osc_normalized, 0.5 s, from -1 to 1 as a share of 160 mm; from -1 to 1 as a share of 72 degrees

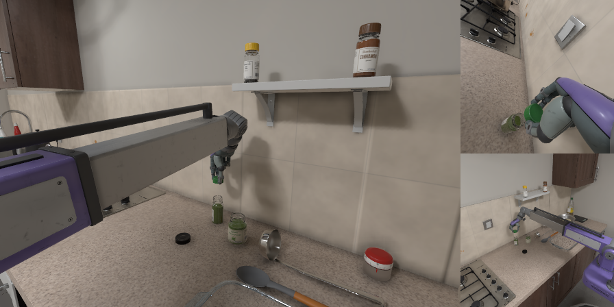R 899 182 172, -1 0 -100, 56 83 -1, 31, tips 16 22 122, 25 67 123, 6 68 123, -8 29 64, -17 31 56. Camera 287 -304 436, 80 56 -22, 58 -82 1

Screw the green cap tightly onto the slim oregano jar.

[-0.013, 0.004, -0.267, 0.000, 0.000, 0.000, 0.65, 0.000, 0.000, 0.000, 0.000, 0.000, 0.000, 0.000, 0.000, 0.000, 0.000, 0.000, 0.000, 0.000, 0.000, 0.000]
